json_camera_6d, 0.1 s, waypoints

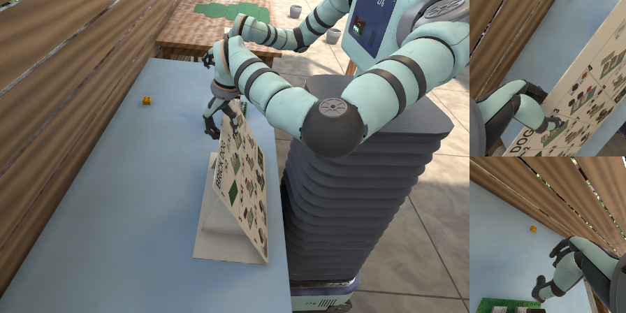R -74 -312 1139, -9 76 64, -86 -38 34, 26, tips 13 13 90, 13 66 91, 5 37 62. L -19 -61 786, 41 75 52, 90 -22 -38, 29, tips 12 -19 104, 18 -60 105, 3 -60 105. Base. Camera 1448, 9 -76 -65
{"right": {"position": [-0.074, -0.312, 1.139], "rotation": [-0.504, 0.522, -0.688, -0.859, -0.383, 0.338], "gripper": 0.026, "thumb": [0.013, 0.013, 0.090], "index": [0.013, 0.066, 0.091], "middle": [0.005, 0.037, 0.062]}, "left": {"position": [-0.019, -0.061, 0.786], "rotation": [0.167, -0.626, 0.761, 0.896, -0.225, -0.382], "gripper": 0.029, "thumb": [0.012, -0.019, 0.104], "index": [0.018, -0.060, 0.105], "middle": [0.003, -0.060, 0.105]}, "base": [0.000, 0.000, 0.000]}

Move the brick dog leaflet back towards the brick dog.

{"right": {"position": [-0.074, -0.312, 1.139], "rotation": [-0.504, 0.523, -0.687, -0.859, -0.383, 0.339], "gripper": 0.026, "thumb": [0.013, 0.012, 0.091], "index": [0.014, 0.065, 0.091], "middle": [0.005, 0.037, 0.061]}, "left": {"position": [-0.029, -0.079, 0.774], "rotation": [0.167, -0.626, 0.762, 0.900, -0.219, -0.377], "gripper": 0.040, "thumb": [0.013, -0.013, 0.104], "index": [0.018, -0.066, 0.105], "middle": [0.003, -0.066, 0.105]}, "base": [0.001, 0.000, 0.000]}
